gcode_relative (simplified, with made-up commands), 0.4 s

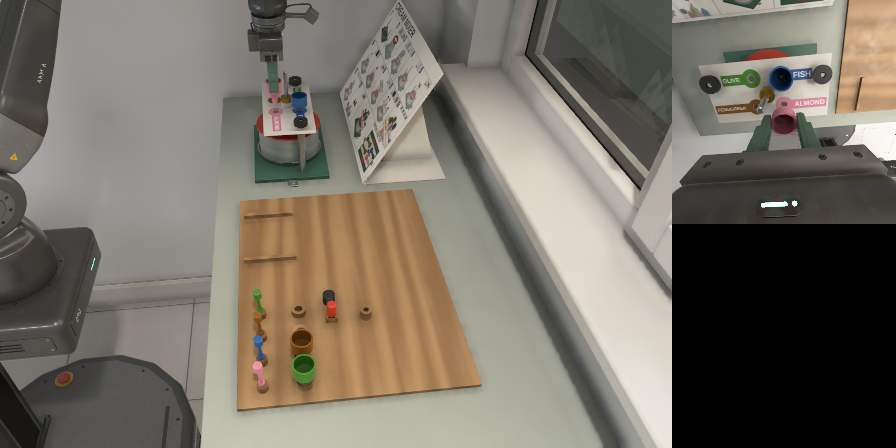R 548 361 200, 0 0 -100, -1 -100 0, 35. Base. Camera 541 -761 773, 10 74 -66, 99 -12 0

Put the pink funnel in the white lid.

G91 G1 X-0.6 Y-1.1 Z-12.4 A0.0 B0.0 C0.0 S30.3
